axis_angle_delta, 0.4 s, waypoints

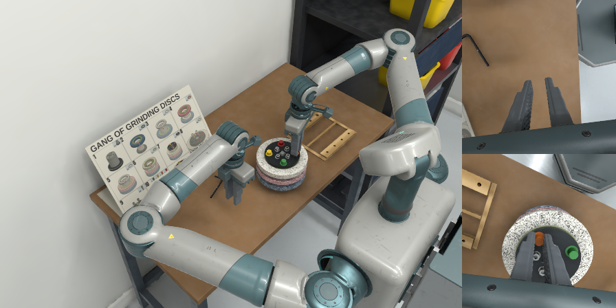R 469 -260 129, 0 0 -100, -19 98 0, 14. L 493 39 147, 0 0 -100, -100 7 0, 22. Base. Camera -75 694 1275, 45 -51 -73, -77 -64 -2

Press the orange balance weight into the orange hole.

right position: 0.0 0.0 0.0; rotation: 0.04 0.36 -0.93 0.8; gripper: 2.6
left position: 0.0 0.0 0.0; rotation: -0.99 -0.13 0.07 0.1
base: 0.0 0.0 0.0
